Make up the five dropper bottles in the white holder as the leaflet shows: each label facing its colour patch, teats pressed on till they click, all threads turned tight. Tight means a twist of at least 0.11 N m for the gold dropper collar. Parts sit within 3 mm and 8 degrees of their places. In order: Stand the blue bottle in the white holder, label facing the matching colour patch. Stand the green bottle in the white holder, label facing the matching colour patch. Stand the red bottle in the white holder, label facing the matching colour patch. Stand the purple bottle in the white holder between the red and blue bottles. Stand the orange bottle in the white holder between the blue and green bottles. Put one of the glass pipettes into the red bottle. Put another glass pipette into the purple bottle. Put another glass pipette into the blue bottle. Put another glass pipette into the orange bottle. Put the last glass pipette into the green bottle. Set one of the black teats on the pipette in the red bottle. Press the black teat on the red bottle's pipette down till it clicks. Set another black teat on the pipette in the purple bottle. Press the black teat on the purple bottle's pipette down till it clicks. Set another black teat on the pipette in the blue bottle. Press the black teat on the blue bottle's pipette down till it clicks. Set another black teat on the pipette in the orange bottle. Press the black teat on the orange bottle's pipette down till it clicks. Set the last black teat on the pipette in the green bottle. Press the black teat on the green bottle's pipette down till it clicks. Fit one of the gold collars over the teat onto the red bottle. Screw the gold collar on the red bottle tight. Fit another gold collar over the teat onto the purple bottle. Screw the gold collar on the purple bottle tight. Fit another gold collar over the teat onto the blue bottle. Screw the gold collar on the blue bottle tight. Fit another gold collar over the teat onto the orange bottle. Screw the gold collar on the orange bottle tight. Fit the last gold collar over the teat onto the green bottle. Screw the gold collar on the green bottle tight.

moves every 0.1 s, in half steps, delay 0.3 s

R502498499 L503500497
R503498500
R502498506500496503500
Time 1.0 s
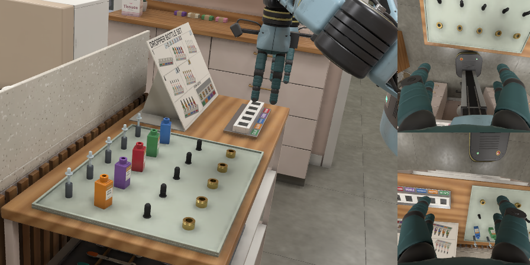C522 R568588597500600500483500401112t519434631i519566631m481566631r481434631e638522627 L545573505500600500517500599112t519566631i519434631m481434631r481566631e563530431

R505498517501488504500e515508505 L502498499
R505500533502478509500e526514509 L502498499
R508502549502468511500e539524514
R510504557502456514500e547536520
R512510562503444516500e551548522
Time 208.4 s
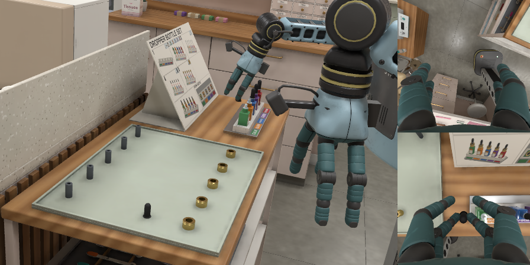C522 R542611622467594510531501595029t519478631i519523631m481512633r481486633e638563623 L550573395500600500493500600112t519566631i519434631m481434631r481566631e615551374

R533528565
R519518534
hold
hold
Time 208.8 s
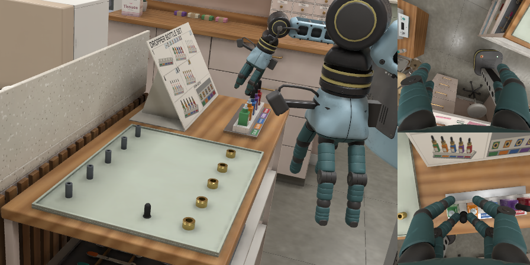C522 R551613640468594512538501592029t519478631i519523631m481512633r481486633e644563620 L550573395500600500493500600112t519566631i519434631m481434631r481566631e615551374

hold
hold
hold
hold
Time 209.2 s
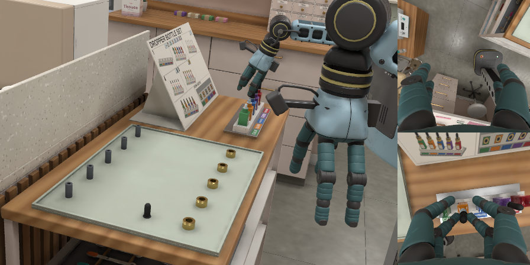C522 R552615643469594513540500592029t519478631i519523631m481512633r481486633e644563619 L550573395500600500493500600112t519566631i519434631m481434631r481566631e615551374

R500500497
hold
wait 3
R500504500
R500508500
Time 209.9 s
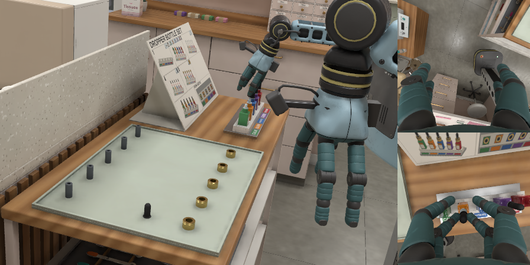C522 R552615643469594513540500592029t519478631i519523631m481512633r481486633e644563619 L550573395500600500493500600112t519566631i519434631m481434631r481566631e615551374

R500512500
R502512499e500506500
R502516499e500506500
R502518499e500506500
R503514500e502506499
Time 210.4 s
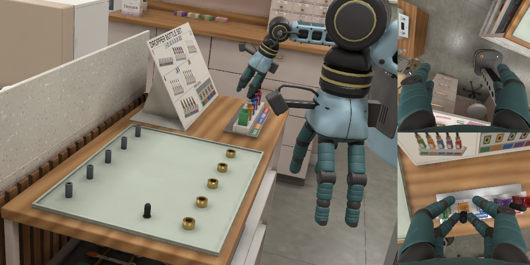C522 R552617643469594513540500592029t519478631i519523631m481512633r481486633e644563620 L550573395500600500493500600112t519566631i519434631m481434631r481566631e615551374

Re502504499
hold
hold
R502500499
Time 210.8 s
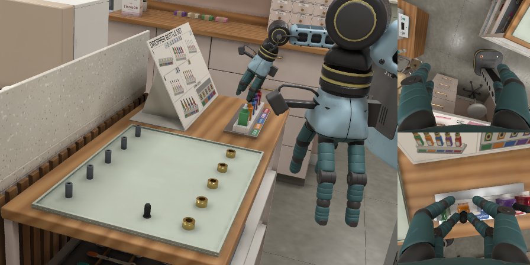C522 R552619643469594513540500592029t519478631i519523631m481512633r481486633e644564620 L550573395500600500493500600112t519566631i519434631m481434631r481566631e615551374

hold
Rt500516499i500489500m500511500r500489500
Rm500509499r500490499
Ri500489500m500508498
Ri500490499m500507499r500494499
Rm500503500r500499500
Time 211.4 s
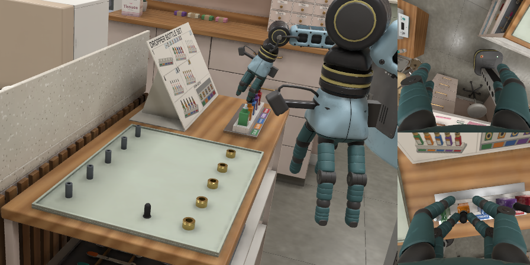C522 R552619643469594513540500592018t519485631i519519631m481516633r481483633e644564620 L550573395500600500493500600112t519566631i519434631m481434631r481566631e615551374

Rr500500499
Rr500501499
Rm500499499r500501499
hold
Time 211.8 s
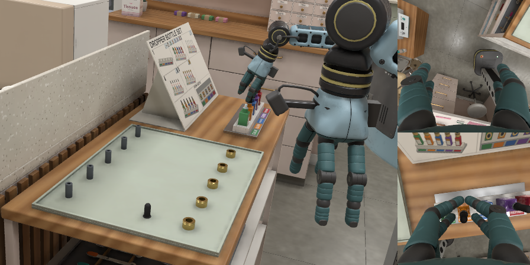C522 R552619643469594513540500592000t519493630i519508631m481523632r481476632e644564620 L550573395500600500493500600112t519566631i519434631m481434631r481566631e615551374

hold
R510492496495500488500
R520484493490500477500
R528478489485500468500
R531476486484500464500
R531474486483500462500
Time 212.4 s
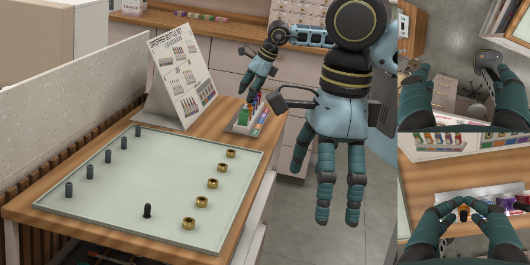C522 R553618642473596511540500592000t519493631i519508631m481522631r481477631e643563620 L550573395500600500493500600112t519566631i519434631m481434631r481566631e615551374

R528476486484500464500
R520482490489500472500
hold
hold
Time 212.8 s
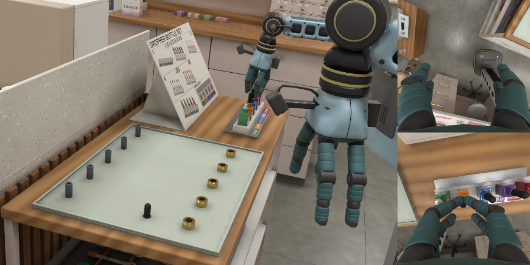C522 R558615640493600503540501592000t519493631i519508631m481522631r481477631e637560623 L550573395500600500493500600112t519566631i519434631m481434631r481566631e615551374

R504496499
hold
hold
R502506499
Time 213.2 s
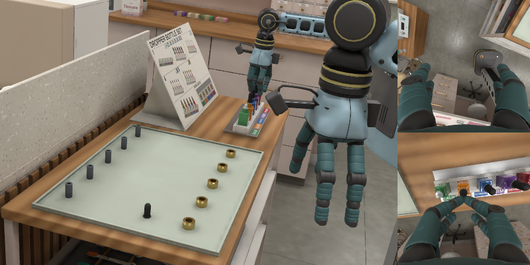C522 R560614639500600500540500592000t519493631i519508631m481522631r481477631e635559624 L550573395500600500493500600112t519566631i519434631m481434631r481566631e615551374

R503516497
R503524497
R504530499e502506499
R503528500e502510499
R503530500i500498499e500508500
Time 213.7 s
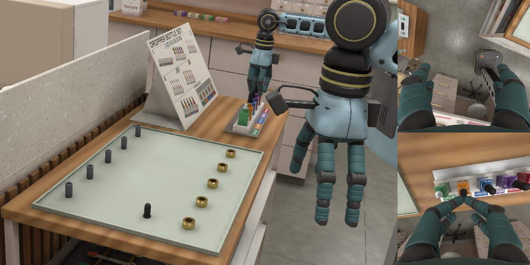C522 R560615639500600500540500592000t519493631i519508631m481522631r481477631e635559624 L550573395500600500493500600112t519566631i519434631m481434631r481566631e615551374

R501530502t500500501i500497499
R501524504i500495499
R501504504t500499502i500494500
R500482506t499498503i500492500
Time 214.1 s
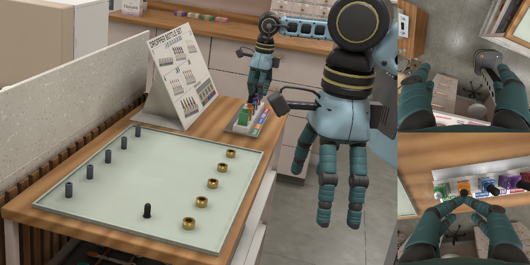C522 R560617638498600501540500592000t519494630i519508630m481522631r481477631e635560624 L550573394500600500493500600112t519566631i519434631m481434631r481566631e615551374

R494476508t499498503i500492500
R485476508t500501499i500499499
R475484511i500501499
R467498513
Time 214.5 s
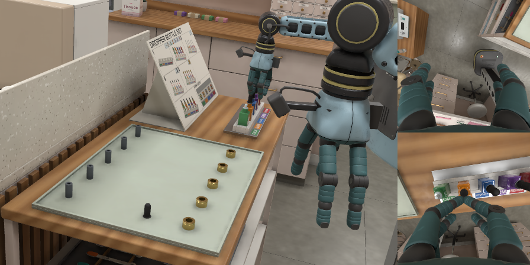C522 R560616639499600501540500592000t518492632i519506631m481522631r481477631e635560624 L550573395500600500493500600112t519566631i519434631m481434631r481566631e615551374

R462518515t500501499
R465532515
R475542511
R487540506
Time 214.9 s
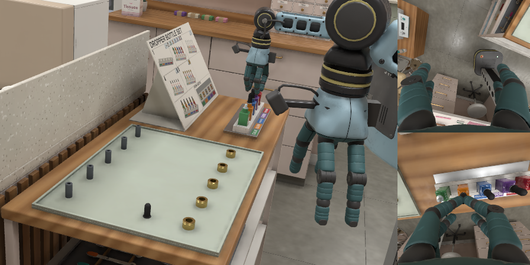C522 R556614641500600500540500592000t519493631i519507631m481522631r481477631e630559626 L550573395500600500493500600112t519566631i519434631m481434631r481566631e615551374

R497528503
R501514502
hold
hold
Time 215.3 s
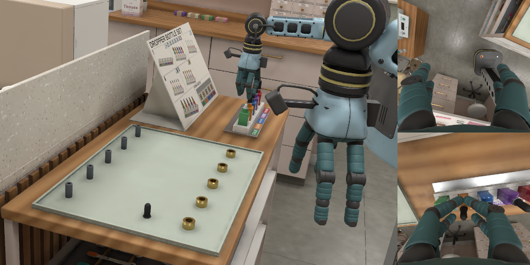C522 R551620643500600500540500592000t518493631i519507631m481522631r481477631e626559627 L550573395500600500493500600112t519566631i519434631m481434631r481566631e615551374

hold
R502500499
Rt500485500i500510500m500490500r500510500
hold
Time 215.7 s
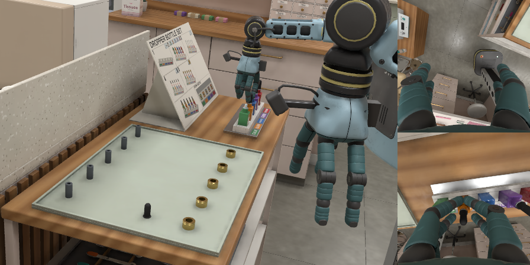C522 R551621643500600500540500592000t518493631i519507631m481522631r481477631e626559627 L550573395500600500493500600112t519566631i519434631m481434631r481566631e615551374

Ri500511500
Ri500510501m500496500
Rm500498500
Rm500497500r500504499
Ri500502500m500496500r500506499
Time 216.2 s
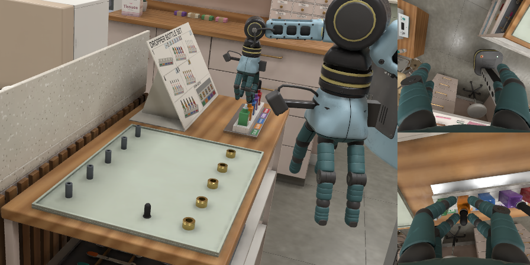C522 R551621643500600500540500592020t518479631i519516631m481514631r481485631e626559627 L550573395500600500493500600112t519566631i519434631m481434631r481566631e615551374

Rm500495500r500507499
Rm500494498r500508498
Rm500493498
Rm500492496r500508496
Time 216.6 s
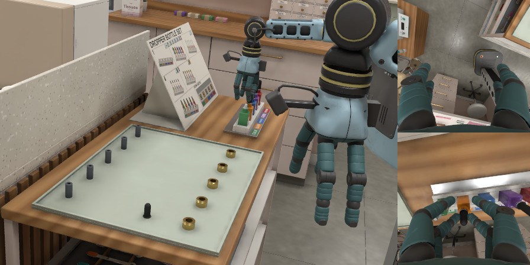C522 R551621643500600500540500592028t518478631i519522631m481514632r481487632e626559627 L550573395500600500493500600112t519566631i519434631m481434631r481566631e615551374

hold
hold
hold
R503488500
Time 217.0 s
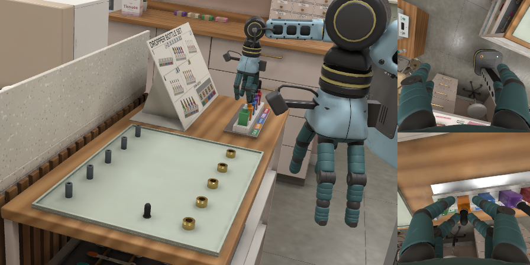C522 R551621643500600500540500592028t518478631i519522631m481513632r481487632e626559627 L550573395500600500493500600112t519566631i519434631m481434631r481566631e615551374

R502478499e503504497
R502478499e500506500
hold
hold
hold
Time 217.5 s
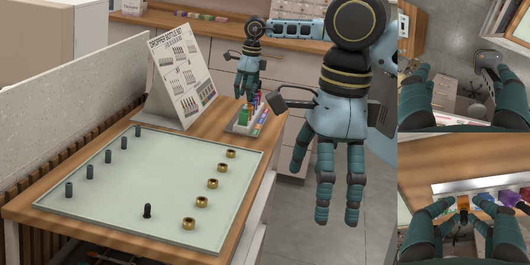C522 R551620643500600500540500592028t518478631i519522631m481513631r481487631e626560627 L550573395500600500493500600112t519566631i519434631m481434631r481566631e615551374

hold
R503510500
R503520500
hold
R502512499
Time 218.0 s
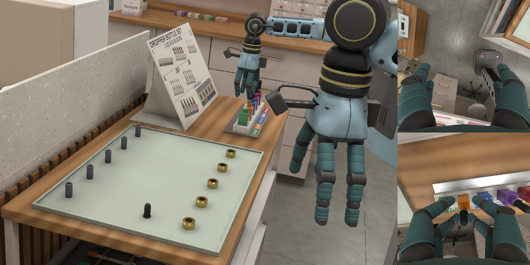C522 R551619643500600500540500592028t518478631i519522631m481513631r481487631e626560627 L550573395500600500493500600112t519566631i519434631m481434631r481566631e615551374

R502504499
hold
hold
Rm500510500r500491500
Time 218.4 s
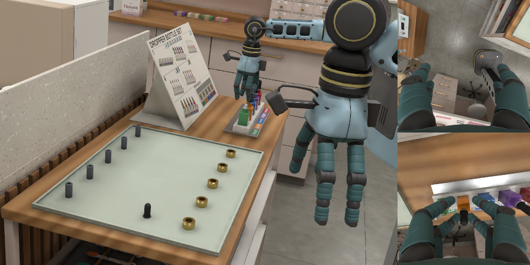C522 R551621643500600500540500592028t518478631i519522631m481513631r481487631e626560627 L550573395500600500493500600112t519566631i519434631m481434631r481566631e615551374

Rm500510499r500490499
hold
Rm500508500r500492500
Rm500503500r500497500
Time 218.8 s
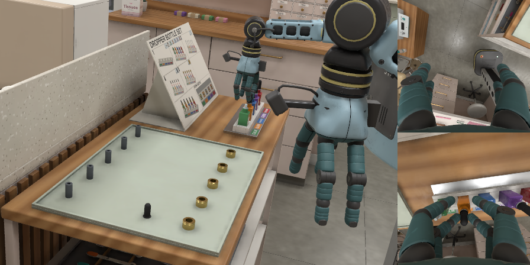C522 R551622643500600500540500592028t518478631i519522631m481518631r481483631e626560627 L550573395500600500493500600112t519566631i519434631m481434631r481566631e615551374

Rm500500501r500499501
hold
hold
Rm500499500r500501500
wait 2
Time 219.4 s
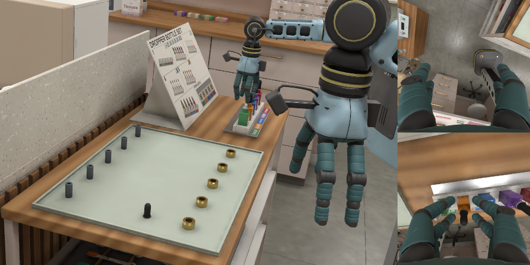C522 R551621643500600500540500592028t518478631i519522631m481523631r481477631e626560627 L550573395500600500493500600112t519566631i519434631m481434631r481566631e615551374

R499462493
R494430481
R479430446500494503500
R466452410501488504500e484502506
R454478384501484507500e474502507
R449490372502482509500e461502507
